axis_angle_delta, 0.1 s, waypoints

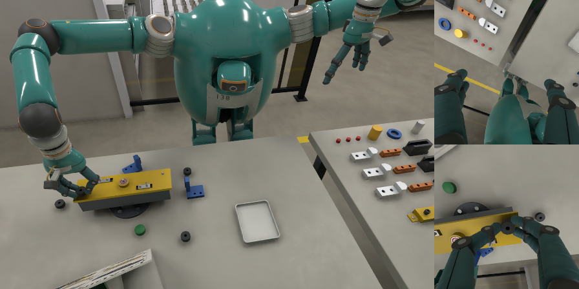R 435 -484 954, 0 1 -100, -13 -99 -1, 16, tips 0 -17 144, 12 15 145, -12 17 146. L 300 270 1152, 1 0 -100, 42 -91 1, 126, tips 0 75 145, 12 -74 147, -12 -74 147. Base. Camera 918 -227 1548, -70 15 -70, 19 98 2

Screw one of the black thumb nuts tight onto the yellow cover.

right position: 0.0 0.0 0.0; rotation: 0.00 0.01 -1.00 15.7; gripper: 0.1; thumb: 0.0 1.9 -0.9; index: 0.0 -1.2 -0.5; middle: 0.0 -1.4 -0.5
left position: 0.0 0.0 0.0
base: 0.0 0.0 0.0
